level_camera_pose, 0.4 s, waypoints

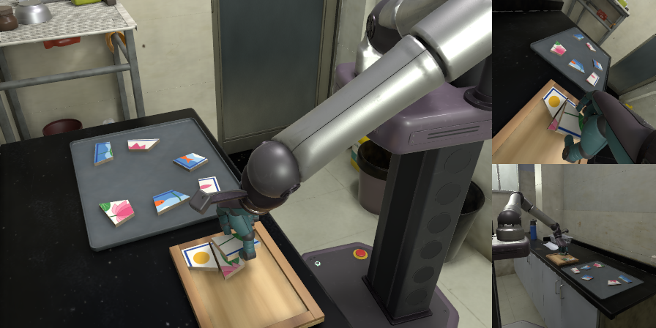R -23 565 581, 1 100 -9, -44 9 89, 32, tips 16 15 111, 15 79 112, 6 45 62, -10 43 56, -22 42 51. Base. Camera 623, 0 56 83, 100 1 0
R494641395501600491456509589032t500500500i500500500m500500500r500500500l500500500 B500500500

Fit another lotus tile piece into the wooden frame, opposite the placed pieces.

R503644372502599489473511596017t500506499i501495499m500499501l501499501
